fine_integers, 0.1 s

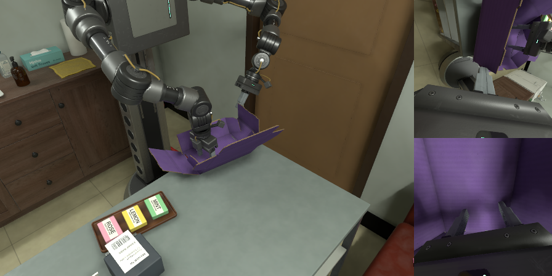R 483 -74 796, 0 10 -100, 100 0 0, 68. L 435 170 909, -5 -57 -82, -21 -80 57, 0. Base. Camera 1193 -676 1609, -60 52 -61, 68 73 -5
48256,-7395,79591,-21720,-21701,-1078,6786,43532,17005,90893,25148,-2898,232,0,0,0,0

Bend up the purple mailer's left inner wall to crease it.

48093,-7462,78862,-21658,-21718,-1149,6844,44173,12443,91342,25279,-1308,-162,9,-2,0,0
